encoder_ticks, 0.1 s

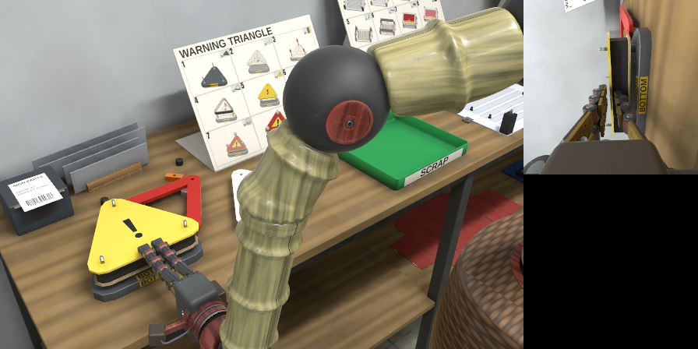R joints -60 41 52 76 61 -85 82, 548 416 66, 100 -1 0, 0 1 -100, 14. Torso joints 228. Base. Camera -140 688 709, 67 -50 -55, -60 -80 -1
1363,2520,2645,2918,2745,1075,2982,14,228,0,0,2048

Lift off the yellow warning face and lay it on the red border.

1365,2519,2646,2919,2741,1074,2983,0,228,0,0,2048
